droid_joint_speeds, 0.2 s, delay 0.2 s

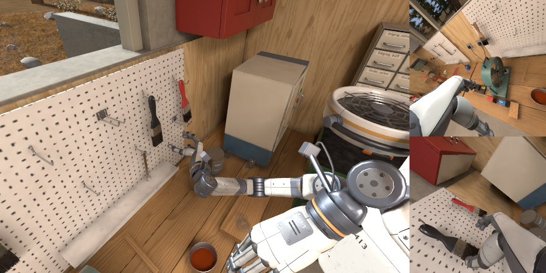R joints 30 40 -10 99 -50 -97 151, 465 -520 1284, 68 -73 5, -73 -68 0, 70, tips 15 4 125, 23 89 125, 6 89 125, -10 40 66, -21 39 59. L joints 141 16 -88 89 103 -96 74, 384 -15 1407, 0 0 -100, -100 0 0, 96, tips 15 12 123, 21 -106 124, 4 -106 125, -13 -107 122, -28 -104 102. Torso joints 715. Camera 546 123 1809, -22 -76 -61, -97 23 5

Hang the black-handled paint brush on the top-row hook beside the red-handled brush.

[-0.08, -0.09, 0.07, 0.14, -0.10, -0.01, -0.10, 0.26, 0.000, 0.000, 0.000, 0.000, 0.000, 0.000, 0.000, 0.000, 0.000, 0.000, 0.000, 0.000, 0.000, 0.000, 0.000, 0.00, 0.00, 0.00, 0.00, 0.00, 0.00, 0.00, 0.00, 0.000, 0.000, 0.000, 0.000, 0.000, 0.000, 0.000, 0.000, 0.000, 0.000, 0.000, 0.000, 0.000, 0.000, 0.000, 0.000]
